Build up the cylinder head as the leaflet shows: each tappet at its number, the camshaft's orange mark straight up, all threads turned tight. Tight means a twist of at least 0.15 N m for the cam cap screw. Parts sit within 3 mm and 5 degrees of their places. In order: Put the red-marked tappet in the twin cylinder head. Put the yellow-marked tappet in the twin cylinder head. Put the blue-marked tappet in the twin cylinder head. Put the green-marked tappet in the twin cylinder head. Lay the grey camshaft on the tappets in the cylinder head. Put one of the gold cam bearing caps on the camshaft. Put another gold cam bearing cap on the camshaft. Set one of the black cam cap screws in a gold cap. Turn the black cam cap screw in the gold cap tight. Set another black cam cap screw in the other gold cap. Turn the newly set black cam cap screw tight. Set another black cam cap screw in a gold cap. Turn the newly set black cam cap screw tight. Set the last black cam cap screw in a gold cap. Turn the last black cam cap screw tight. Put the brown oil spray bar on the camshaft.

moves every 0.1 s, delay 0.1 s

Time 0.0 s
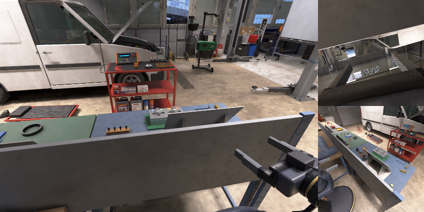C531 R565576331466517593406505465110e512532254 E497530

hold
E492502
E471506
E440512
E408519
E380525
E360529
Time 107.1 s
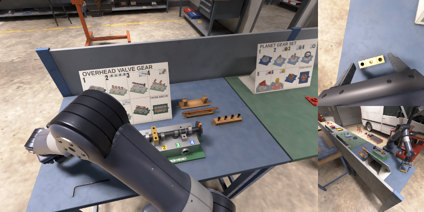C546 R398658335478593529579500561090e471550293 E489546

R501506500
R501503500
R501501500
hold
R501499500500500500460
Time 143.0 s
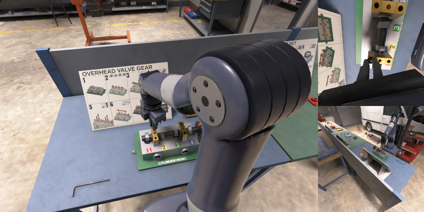C546 R495631351501600500535499406012e523526288 E489546

R501500500500561500500
R501500500500552500510
R501500500500511500507
R501500500500465500500
R501500500500443500500
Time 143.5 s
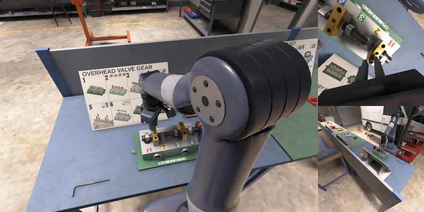C546 R496631351501600500466500406019e523526288 E489546

R500500500500439500500
R500500500500439500500
R501499500500440500500
R501499499500439500500
R501500499500439500500
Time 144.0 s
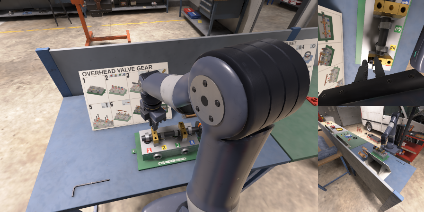C546 R496631351501600500567499426019e523526288 E489546

R500500500500439500500
R501500500500440500500
R501499500500441500500
R501499500500439500500
R500500500500440500500
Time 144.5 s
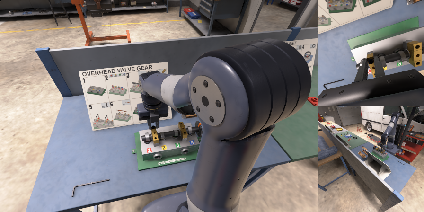C546 R496631351501600500596499529019e523526288 E489546

R500500499500440500500
R501500499500440500500
R501499500500440500500
R501500500500440500500
R501500500500439500500
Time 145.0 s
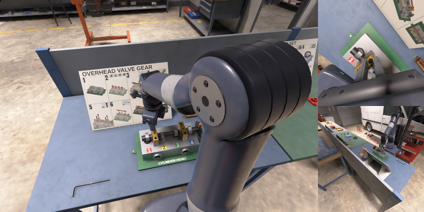C546 R496631351501600500516500599019e523526288 E489546

R501500499500440500500
R500499500500441500500
R500499500500440500500
R501500500500440500500
R501500499501440500500
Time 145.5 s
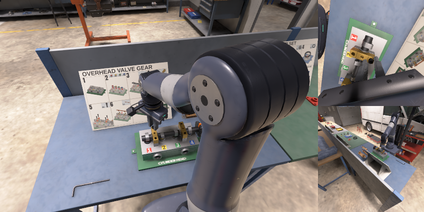C546 R495631351501600499411501546019e523526288 E489546

R501500499501445501500
R501499500500465500500
R501499500500487500500
hold
R500500500500500500500
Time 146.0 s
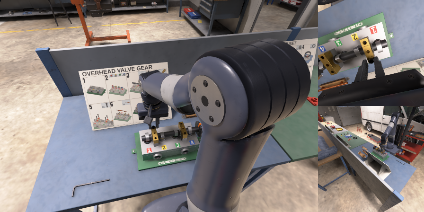C546 R496631351501600500401501484019e523526287 E489546

R500500500
R501500500500504500481
R501500499500525500500
R501500499500548500500
R501500500500558500500
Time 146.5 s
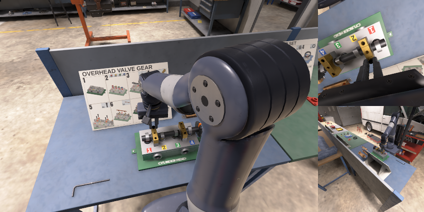C546 R495631351501600500400501499012e523526288 E489546

R501500500500560500500
R501500500500560500500
R501500500500559500500
R501500500500561500500
R501500500500560500500
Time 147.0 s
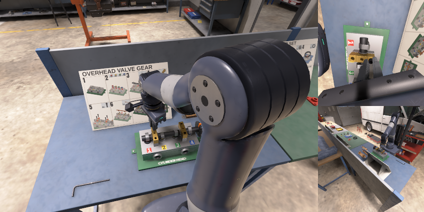C546 R496631351501600500454501589012e523526288 E489546

R500500500500560500500
R500500500500561500500
R500500500500561500500
R501500500500560501500
R501500501500561501500
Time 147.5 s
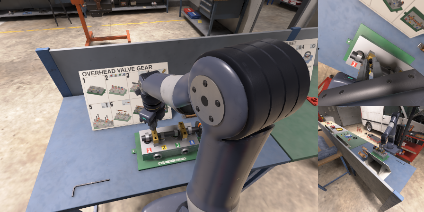C546 R495631351501600500560500580012e523526288 E489546

R501500501500560500500
R501500501500561500500
R501500501500560500500
R501500501500560500500
R501500501500560500500
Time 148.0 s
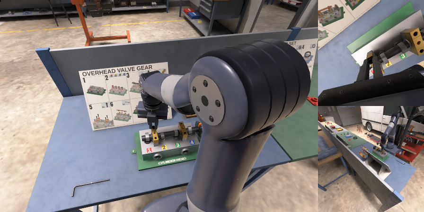C546 R495632351501600500598499480012e523526288 E489546

R501500501500561500500
R501500501500561499500
R501500500500561499500
R502500500500559500500
R502500500500560500500
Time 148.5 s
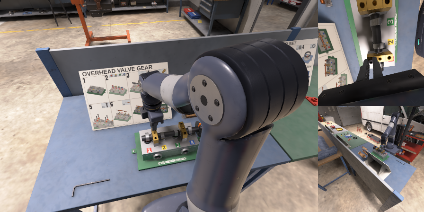C546 R495632351501600499514499401012e523526288 E489546

R502500500500553500510
R502500500500511499507
R501499500500465499500
R500499500501444500500
R500500500500440501500
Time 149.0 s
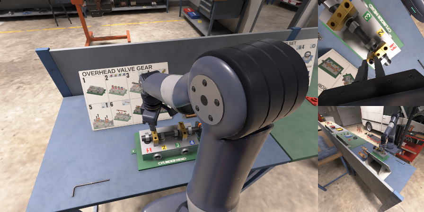C546 R496632351501600500496500400019e523526288 E489546

R501500499500440500500
R501500500500440500500
R501499499500440500500
R501499500500441500500
R500500500500439500500
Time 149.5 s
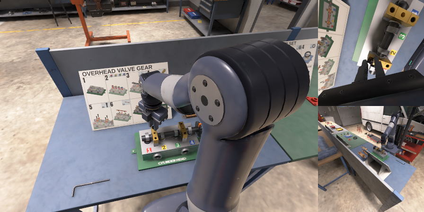C546 R496632351501600500588499453019e523526288 E489546

R500500500500440500500
R501500499500439500500
R501499499500441500500
R501499500500441500500
R500500500500441500500
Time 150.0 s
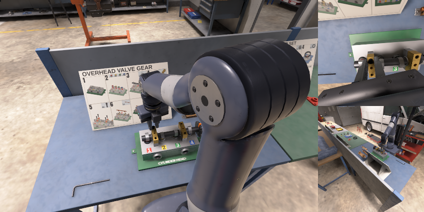C546 R496632351501600500586499550019e523526288 E489546

R501500500500440500500
R501500500500440500500
R501499500500439500500
R500500499500439500500
R500500499500440500500
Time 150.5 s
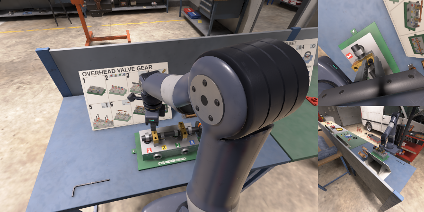C546 R496632351501600499493501600019e523526288 E489546

R501500500500441500500
R501499500500439501500
R501499500500440501500
R501500500501439500500
R501500500501444500500
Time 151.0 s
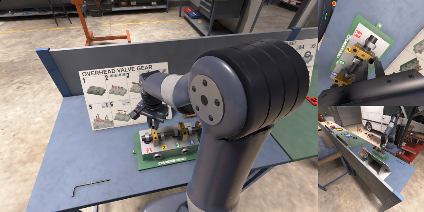C546 R496632351501600499407501536019e523526288 E489546

R500499499500464500500
R500499499500487500500
R501500500500498500500
R501500500
R501500500500501500481
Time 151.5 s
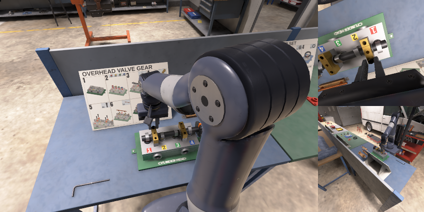C546 R496632351501600500401501483019e523526288 E489546

R500500500500506500500
R501500500500514500500
R501499500500532500500
R501499500500549500500
R501499500500557500500
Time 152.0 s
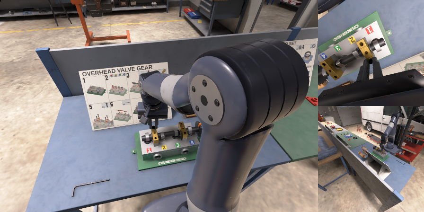C546 R495632351501600499402501517012e523526288 E489546

R501499500500559500500
R501499500500559500500
R501499500500558500500
R501499500500559500500
R501499500500559500500
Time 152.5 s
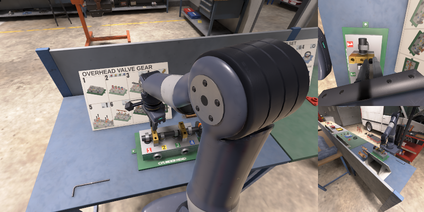C546 R496632351501600500470501595012e523526288 E489546

R501499500500559500500
R501499500500560500500
R501499500500559500500
R501499500500559500500
R501499500500559500500
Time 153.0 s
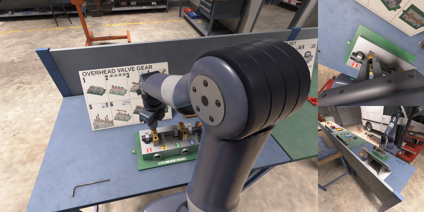C546 R496632351501600500563500578012e523526288 E489546

R501499501500559500500
R501499501500558500500
R501499501500559500500
R501499501500559500500
R501499501500559500500
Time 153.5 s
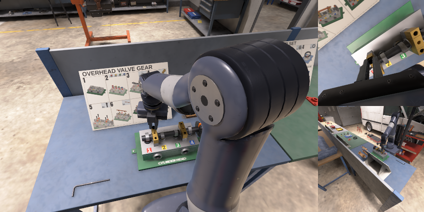C546 R495632351501600500595499469012e523526288 E489546

R501499500500559500500
R501499500500559500500
R501499500500558500500
R501499500500556500500
R500499500500547500500
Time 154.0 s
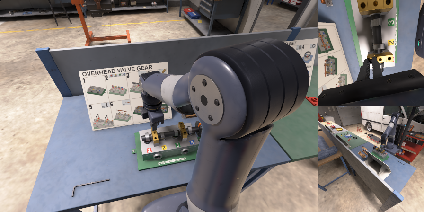C546 R496632351501600499526499403011e523526288 E489546

R500499500500537500500
R500499500500532500500
R500499500500530500500
R500499500500530500500
R501499500500530500500
